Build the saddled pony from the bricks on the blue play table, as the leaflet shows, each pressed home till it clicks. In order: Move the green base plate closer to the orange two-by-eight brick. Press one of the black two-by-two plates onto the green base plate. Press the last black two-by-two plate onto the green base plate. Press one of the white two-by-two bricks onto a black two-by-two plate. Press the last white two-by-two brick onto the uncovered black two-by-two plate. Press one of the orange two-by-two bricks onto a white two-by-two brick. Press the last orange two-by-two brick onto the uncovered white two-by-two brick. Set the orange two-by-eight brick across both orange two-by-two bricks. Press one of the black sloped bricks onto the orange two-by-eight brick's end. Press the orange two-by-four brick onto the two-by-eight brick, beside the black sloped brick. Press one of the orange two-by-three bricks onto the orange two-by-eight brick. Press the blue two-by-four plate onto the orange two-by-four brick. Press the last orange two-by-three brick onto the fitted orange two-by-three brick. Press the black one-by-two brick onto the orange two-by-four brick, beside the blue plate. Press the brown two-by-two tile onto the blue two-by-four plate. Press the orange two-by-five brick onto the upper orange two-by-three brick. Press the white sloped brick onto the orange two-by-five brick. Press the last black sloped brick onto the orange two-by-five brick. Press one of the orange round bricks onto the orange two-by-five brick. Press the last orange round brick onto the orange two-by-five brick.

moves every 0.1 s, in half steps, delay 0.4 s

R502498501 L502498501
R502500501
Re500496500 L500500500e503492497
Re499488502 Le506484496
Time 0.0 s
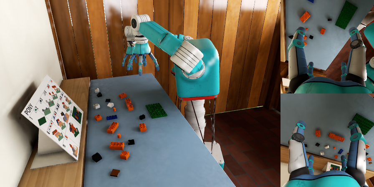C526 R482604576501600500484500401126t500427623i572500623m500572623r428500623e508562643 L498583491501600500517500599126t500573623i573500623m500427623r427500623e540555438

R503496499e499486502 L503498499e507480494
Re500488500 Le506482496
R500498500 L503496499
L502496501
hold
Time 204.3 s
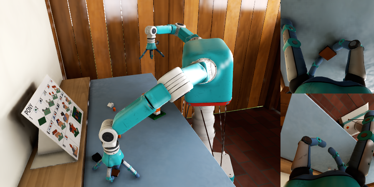C526 R514615646500600500509500400011t500487611i596500608m500512611r408500612e574568687 L466665404500600500525500597041t500527611i595500610m500473610r404500609e525571411

Lt500498501m500504501
L503504499t500498501m500504501
Lt500497500m500504500
Lt500497497i501500499m500507496r501500501
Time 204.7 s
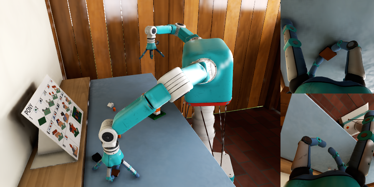C526 R514615646500600500509500400011t500487611i596500608m500512611r408500612e574568687 L466665404500600500525500597034t500523611i594500611m500476610r404500609e525571411

Lt500491494i499500501m500515490r505500504
Lt500487491i496500503m500521485
L503500499t500488493i494500504m500519487r505500504
L503494499t500487492i494500505m500521487r505500504
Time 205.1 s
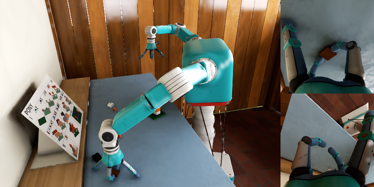C526 R514615646500600500509500400011t500487611i596500608m500512611r408500612e574568687 L466665404499600500525500597028t500521611i594500611m500479611r404500609e525571411

L503486499r505500504
L502480501t500486491i495500504r505500504
L502478501i495500504r505500504
L500482500m500520485r506500504
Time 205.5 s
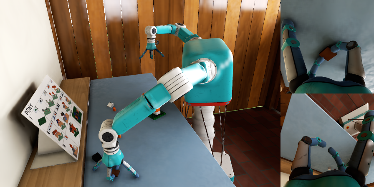C526 R514615646500600500509500400011t500487611i596500608m500512611r408500612e574568687 L466665404500600500525500597027t500521610i592500612m500480609r406500610e525571411

L500490500
Lr506500504
Lr506500503
Lr506500503
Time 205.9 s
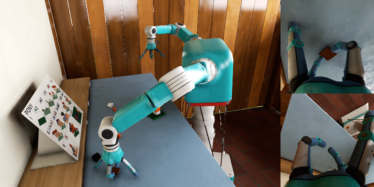C526 R514615646500600500509500400011t500487611i596500608m500512611r408500612e574568687 L466662404500600500525500597027t500520610i587500616m500480610r411500614e527569410

hold
Lr504500502
hold
hold
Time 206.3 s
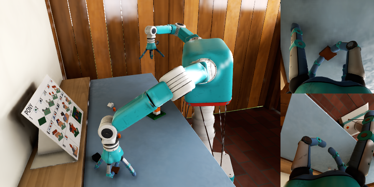C526 R514615646500600500509500400011t500487611i596500608m500512611r408500612e574568687 L466661404500600500525500597027t500520610i583500619m500480610r419500619e527569410

Li505500496r488500493
Lr487500492
Li505500496r487500492
Li505500496r489500492
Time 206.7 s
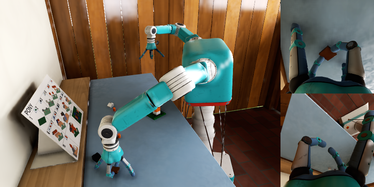C526 R514615646500600500509500400011t500487611i596500608m500512611r408500612e574568687 L466661404500600500525500597027t500520610i583500619m500480610r423500621e527569410

Lr491500492
hold
Li505500496r496500496
hold
